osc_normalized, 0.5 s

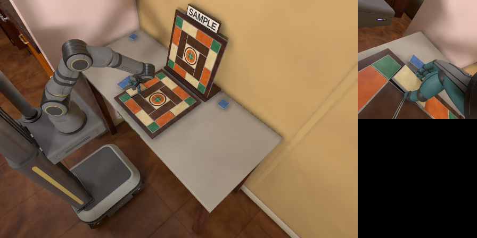R 414 -31 36, -6 0 -100, 2 100 0, 43, tips 14 10 105, 17 65 105, 4 66 105. Base. Camera 25 -777 960, 38 40 -83, 73 -68 1

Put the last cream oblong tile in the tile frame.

[-0.016, 0.000, -0.018, -0.115, -0.088, 0.002, 0.27, -0.004, -0.070, 0.007, -0.002, 0.041, 0.003, 0.000, 0.025, 0.004, 0.000, 0.000, 0.000]
